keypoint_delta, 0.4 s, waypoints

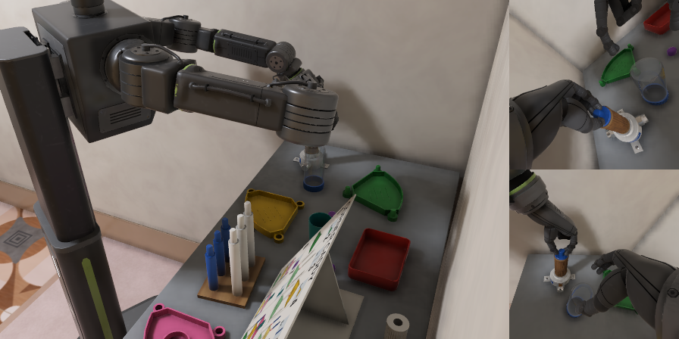R 141 617 1115, -20 93 30, 87 3 50, 64, tips 13 1 104, 20 78 105, 5 77 105, -8 34 55, -18 33 50. L 148 658 1241, 0 100 0, -96 0 27, 11, tips 13 -27 105, 20 -51 106, 5 -50 106, -8 -34 55, -18 -33 50. Base. Camera 810, -2 55 83, 100 3 0

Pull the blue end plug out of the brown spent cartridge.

R508492467476457573479472542t500501500i500500500m500501500r500500500l500500500 L500493500510499498488499504t501482493i499510496m500507496r500500497l501500498 B500500500
